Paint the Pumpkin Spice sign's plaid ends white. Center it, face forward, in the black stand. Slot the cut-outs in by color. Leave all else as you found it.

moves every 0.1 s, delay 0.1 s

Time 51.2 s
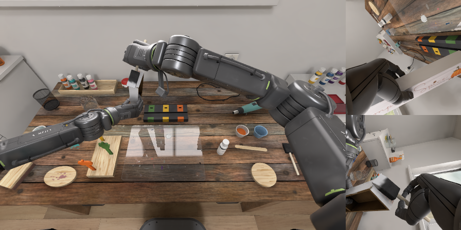C552 R471568353481572567408464514000t515529590i516546591m505538552r492536547l482535543e571565308 L461610354506511599405471509016t513479605i518443605m504458603r490455602l476452591e382578266 E500552

R509488531e501485502
R509488531
R509486523
R508482507
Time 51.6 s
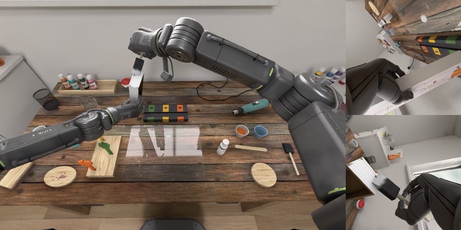C552 R473564364481572567408464514000t515529590i516546591m505538552r492536547l482535543e571560309 L461610354506511599405471509016t513479605i518443605m504458603r490455602l476452591e382578266 E500552

R503486485500502498500
R495498463498506494500
R489512448496510489500
R484522441495512487500
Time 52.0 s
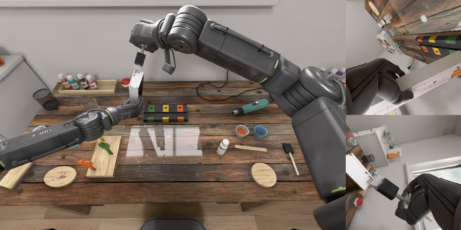C552 R474561363484573566407466516000t515529590i516546591m505538552r492536547l482535543e571557309 L461610354506511599405471509016t513479605i518443605m504458603r490455602l476452591e382578266 E500552

R485524451495511488500
R490522470
R497514494
R503503513
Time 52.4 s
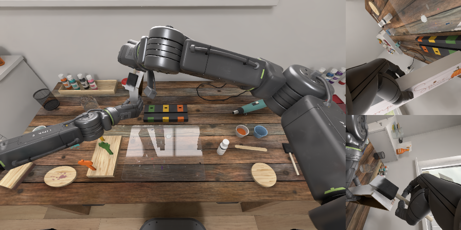C552 R470568347501577564406479528000t515529590i516546591m505538552r492536547l482535543e564557311 L461610354506511599405472509016t513479605i518443605m504458603r490455602l476452591e383578266 E500552

R507494526e503494500
R509489531e504491500
R510488533e501488501
R510487534
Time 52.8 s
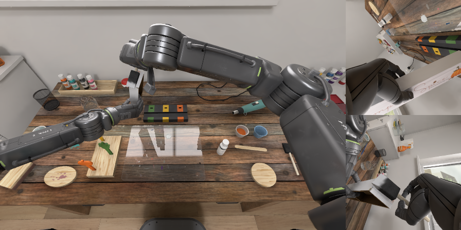C552 R471568353503578563406480529000t515529590i516546591m505538552r492536547l482535543e564557311 L461610354506511599405471509016t513479605i518443605m504458603r490455602l476452591e382578266 E500552

R510487535 Lt501487497l501500500
R511487534
R510485524
R508482505
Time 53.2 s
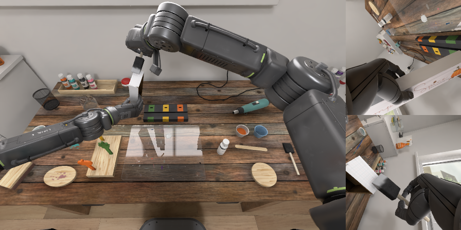C552 R474564365503578563406480529000t515529590i516546591m505538552r492536547l482535543e564553311 L461609354506511599405471509016t513479605i518443605m504458603r490455602l477452592e382577266 E500552

R505483491
hold
hold
R501498497
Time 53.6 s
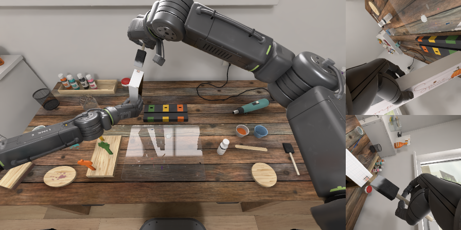C552 R475559366503578563406480529000t515529590i516546591m505538552r492536547l482535543e565550311 L461609354506511599405471509016t513479605i518443605m504458603r490455602l477452592e382577266 E500552

hold
hold
R500508479499496503500
R498517459498493507500
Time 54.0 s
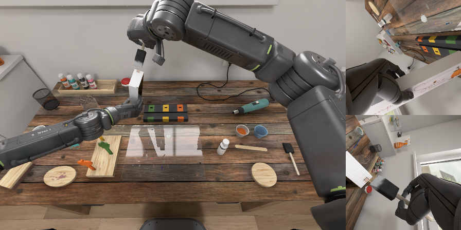C552 R475559365503578563406480529000t515529590i516546591m505538552r492536547l482535543e565550311 L461610354506511599405471509016t513479605i518443605m504458603r490455602l477452592e382577266 E500552

R497525444499491509500
R497529442500492509500
R496527458500494506500
R496523479
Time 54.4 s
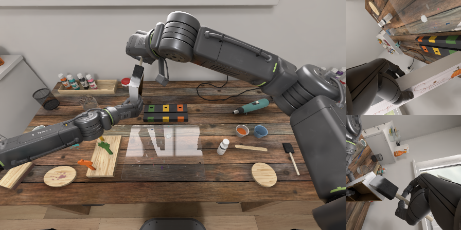C552 R474565352492578562406473522000t515529590i516546591m505538552r492536547l482535543e571558309 L461609354506511599405471509016t513479605i518443605m504458603r490455602l477452592e382577266 E500552

R499512500
R502503512
R505496518
R506492518
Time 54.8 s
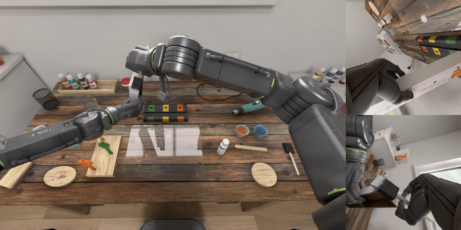C552 R473571348488578562406470519000t515529590i516546591m505538552r492536547l482535543e572563308 L461610354506511599405471509016t513479605i518443605m504458603r490455602l477452592e382577266 E500552

R507486509e505489500
R506482499
R498491497500501499500
R490502501500502498500
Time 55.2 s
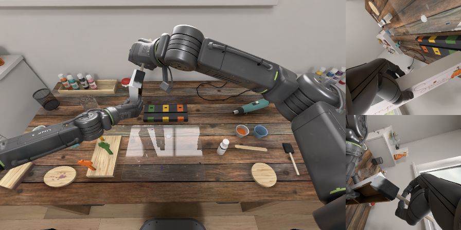C552 R475568352488578561406470519000t515529590i516546591m505538552r492536547l482535543e573560308 L461610354506511599405471509016t513479605i518443605m504458603r490455602l477452592e382578266 E500552

R490506511 Lt502487497l499500500
R497501519
R503494523500501499500
R508491525
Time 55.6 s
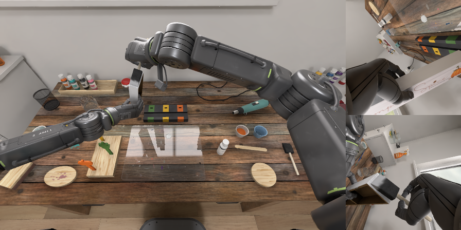C552 R472568355490578561406472521000t515529590i516546591m505538552r492536547l482535543e569559309 L461610354506511599405471509016t514479605i518443606m504458603r490455602l476452592e382578266 E500552

R509490526
R508490526
R508490526
R507489523
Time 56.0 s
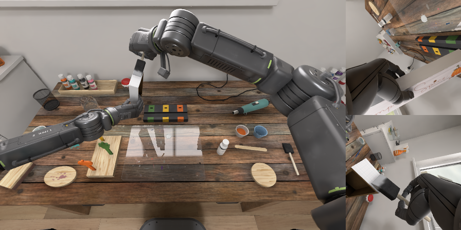C552 R474566364491579561406473521000t515529590i516546591m505538552r492536547l482535543e568557310 L461610354506511599405471509016t514479605i518443606m504458603r490455602l476452592e382578266 E500552

R507486508
R505483491 Lt500487497l501501500
R504486485
hold
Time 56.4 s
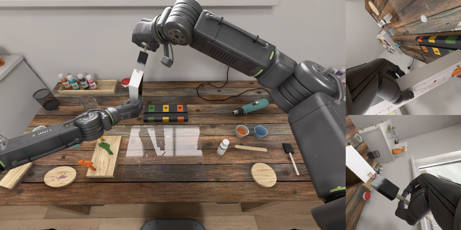C552 R476562368491578561406473521000t515529590i516546591m505538552r492536547l482535543e568554310 L461610354506511599405471509016t514479605i518443606m504458603r490455602l476452592e382578265 E500552

hold
R501498498
hold
hold
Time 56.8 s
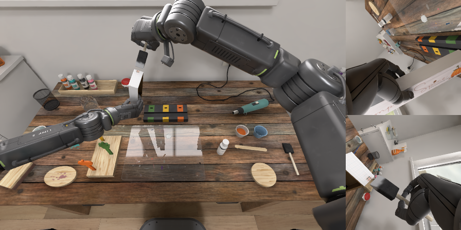C552 R476560366491578562406473521000t515529590i516546591m505538552r492536547l482535543e569554310 L461610354506511599405471509016t514479605i518443605m504458603r490455602l477452592e382578266 E500552

R523497494
R545496491e539500488
R562496489e554500481
R566499488499501500500
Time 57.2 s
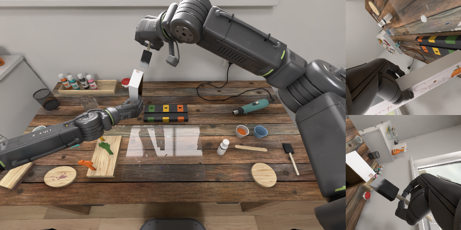C552 R481559365491578562406473521000t515529590i516546591m505538552r492536547l482535543e574554308 L461610354506511599405472509016t514479605i518443605m504458603r490455602l477452592e383578266 E500552

R560507488498504500500
R551518489497507499500
R539532490495511498500
R529544492494514498500
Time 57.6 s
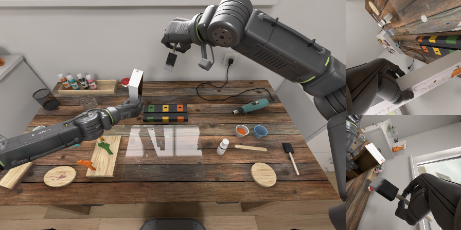C552 R500561362493579561407473525000t515529590i516546591m505538552r492536547l482535543e590555301 L460610354506511599405471509016t514479605i518443605m504458603r490455602l477452592e382578266 E500552

R520556493493517498500
R514563493493519497500
R510567493492520497500
R508568494492521497500t500504498
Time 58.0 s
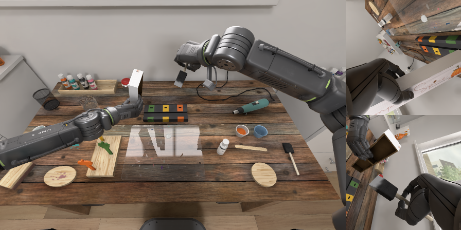C552 R509577360505583556412477542000t515529590i516546591m505538552r492536547l482535543e594562298 L460610354506511599405471509016t514479605i518443605m504458603r490455602l477452592e382578266 E500552

R508569494492521497500
R508569494493521497500e486531498
R508569494493521497500e484530498
R509568494493521497500
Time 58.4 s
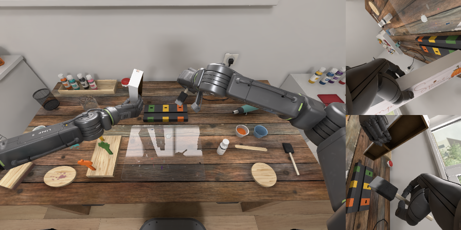C552 R512600358519587545424485563000t515529590i516546591m505538552r492536547l482535543e591573297 L461610354506511599405471509016t514479605i518443605m504458603r490455602l477452592e382578266 E500552

R508568495492521497500
R508568495493520497500
R505565495493519497500
R502562496494516498500
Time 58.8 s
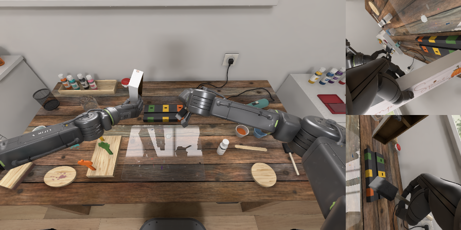C552 R515622356531590531440493580000t515529590i516546591m505538552r492536547l482535543e586583296 L461610354506511599405471509016t514479605i518443605m504458603r490455602l477452592e382578266 E500552

R497557498495513498500e473523498
R491552500497510499500e471520499
R485547501498507499500e468518500
R479543502e466518500
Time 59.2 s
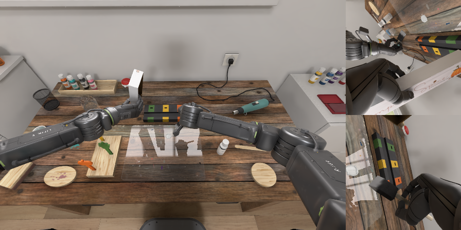C552 R515642356538590520454500589000t515529590i516546591m505538552r492536547l482535543e577592294 L461610354506511599405471509016t514479605i518443605m504458603r490455602l477452592e382578266 E500552

R476539503e465516500 Lt499487497l501500500
R476536503e465514499
R482530502e473511498
R490524500
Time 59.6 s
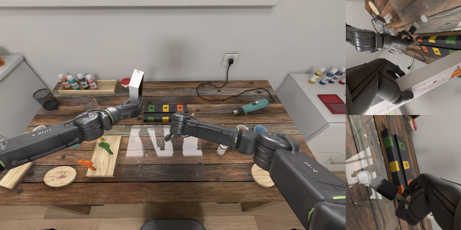C552 R508655357539590517457501590000t515529590i516546591m505538552r492536547l482535543e567597294 L461610354506511599405471509016t513479605i518443605m504458603r490455602l477452592e382578266 E500552

R496519499
R499516499
R499511499
R499507498
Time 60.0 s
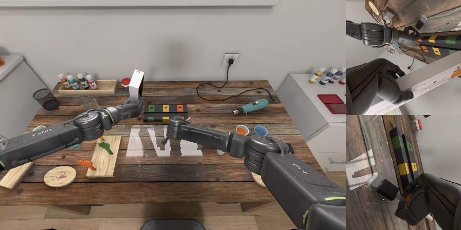C552 R505663357539590518457501590000t515529590i516546591m505538552r492536547l482535543e562600293 L461610354506511599405471509016t513479605i518443605m504458603r490455602l478452592e382578266 E500552

R497502497
R497501497 Lt501487497l499500500
hold
hold
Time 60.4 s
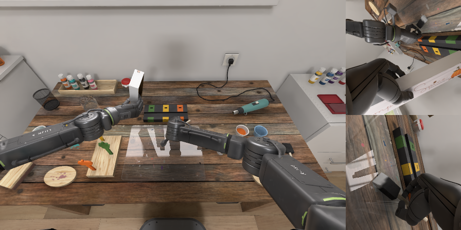C552 R504665356539591518457501590000t515529590i516546591m505538552r492536547l482535543e560600292 L461610354506511599405471509016t513479605i518443605m504458603r490455602l477451592e382578266 E500552

hold
R501499499
hold
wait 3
R501499500
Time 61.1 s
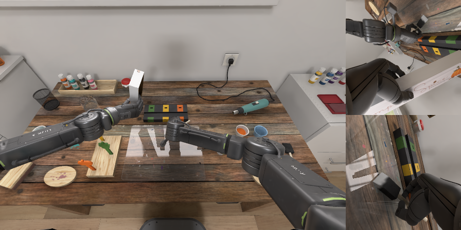C552 R504665356539591518457501590000t515529590i516546591m505538552r492536547l482535543e560601292 L461610354506511599405471509016t513479605i518443605m504458603r490455602l476451592e382578266 E500552

hold
hold
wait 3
R500500499501500500500
hold
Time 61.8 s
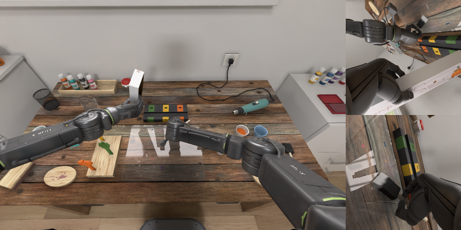C552 R504665356539591518457501590000t515529590i516546591m505538552r492536547l482535543e560600292 L461610354506511599405471509016t513479605i518443605m504458603r490455602l476451592e382578266 E500552

hold
R502497498
R507484496
R513468495
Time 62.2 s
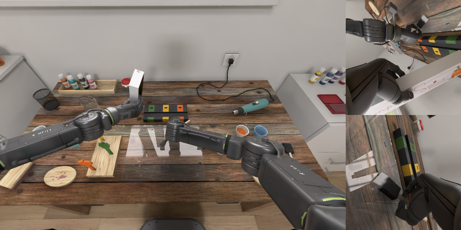C552 R503665356539590519457500590000t514529590i516546591m505538552r492536547l482535543e560601292 L461610354506511599405471509016t513479605i518443605m504458603r490455602l476451592e382578266 E500552

R513453493502498500500e530484506
R511445492503495500500
R504441489504490501500t501504499i501495497
R498438487505486502500
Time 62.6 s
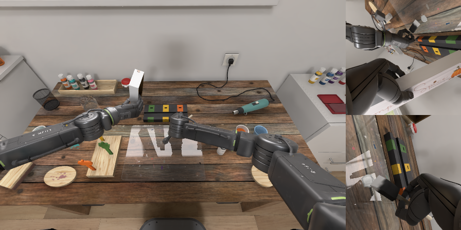C552 R507653355538590521455498589000t514529590i516546591m505538552r492536547l482535543e568597294 L461610354506511599405471509016t513479605i518443605m504458603r490455602l476451592e382578266 E500552

R494435486506483502500
R493434486507482502500e526474506
R492434486508482503500e524472507
R492434486508482503500
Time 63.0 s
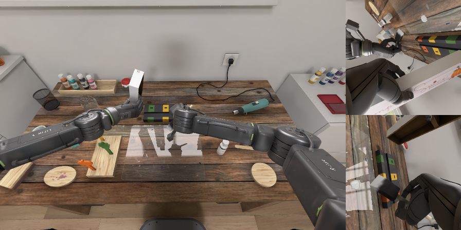C552 R505633351532589532441492580000t515528590i516545591m505538552r492536547l482535543e578590295 L461610354506511599405471509016t513479605i518443605m504458603r490455602l476451592e382578266 E500552

R491434485507482503500
R492434485507481503500
R492434486507481503500
R492434486508481503500
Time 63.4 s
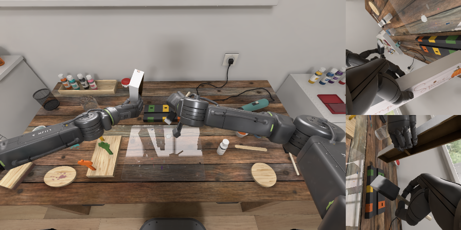C552 R502612348521587545427483566000t515528590i516545591m505538552r492536547l482535543e584581297 L461610354506511599405471509016t513479605i518443605m504458603r490455602l476451592e382578266 E500552

R492434486508482503500e514467505
R491434486508482503500
R489432486508481503500
R487432487508480503500
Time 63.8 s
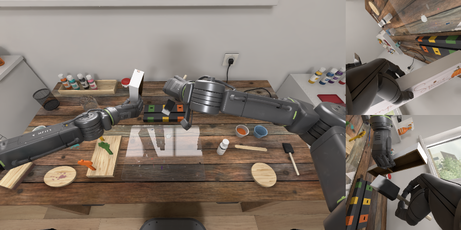C552 R499590344508583556416476548000t515528590i516545591m505538552r492536547l482535543e589571299 L461610354506511599405471509016t513479605i518443605m504458603r490455602l476451592e382578266 E500552

R483437489507482502500
R479447492506484502500
R473460497505488502500
R467473501504491502500
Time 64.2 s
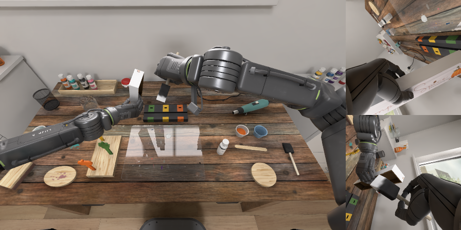C552 R493570341494578562409471528000t515528590i516545591m505538552r492536547l482535543e589561301 L460610355506511599405471509016t513479605i518443605m504458603r490455602l476451592e382578266 E500552

R458487507
R451498511501497501500e456497519
R453509513
R461515512 Lt502487497l501501500
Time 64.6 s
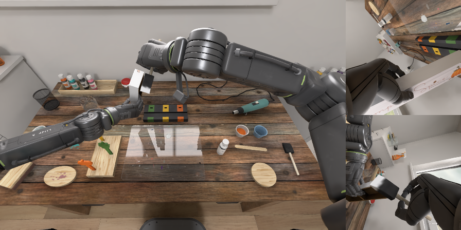C552 R481564343488576564407469519000t515528590i516545591m505538552r492536547l482535543e579558306 L460610354506511599405471509016t513479605i518443605m504458603r490455602l476451592e382578266 E500552

R476514508
hold
hold
Rt501505498i500496498
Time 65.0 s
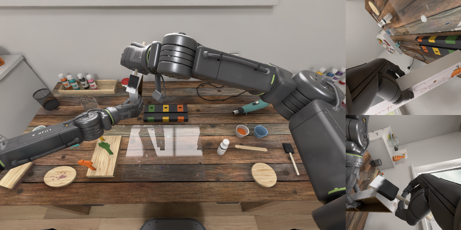C552 R471568346487576564407469519000t515528590i516545591m505538552r492536547l482535543e571560309 L461610354506511599405472509016t514479605i518443605m504458603r490455602l477452592e382578266 E500552

hold
R500499499
hold
R500503501502500499500
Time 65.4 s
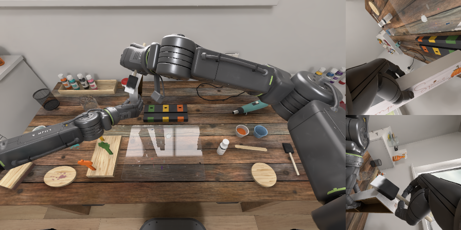C552 R470568346487576564407468519000t515528590i516545591m505538552r492536547l482535543e570560309 L461610354506511599405471509016t514479605i518443605m504458603r490455602l477452592e382578266 E500552

R498508503503499498500
R499508510504499498500
R502502517
R506496524
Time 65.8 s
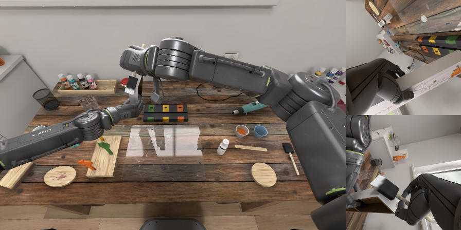C552 R469570347488575565406469518000t515529590i516545591m505538552r492536547l482535543e569561309 L461610354506511599405471509016t514479605i518443605m504458603r490455602l477452592e382578266 E500552

R508491527
R508490528
R508489528
R508489528
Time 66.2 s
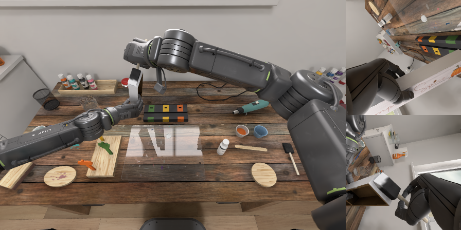C552 R471568356488574566406470517000t515529590i516545591m505538552r492536547l482535543e570559309 L461610354506511599405471509016t514479605i518443605m504458603r490455602l477452592e382578266 E500552

R508489528
R509489528
R509489528
R507487516e499488501 Lt500487496
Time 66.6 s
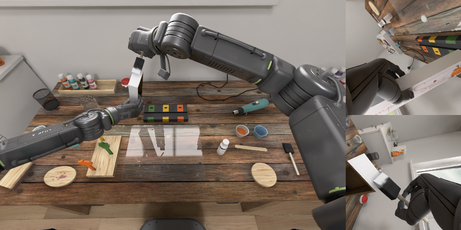C552 R473565365488574566406470517000t515529590i516545591m505538552r492536547l482535543e569556310 L461610354506511599405471509016t514479605i518443605m504458603r490455602l477452592e382578266 E500552

R505483497
R503485486
R503489486
R502495492
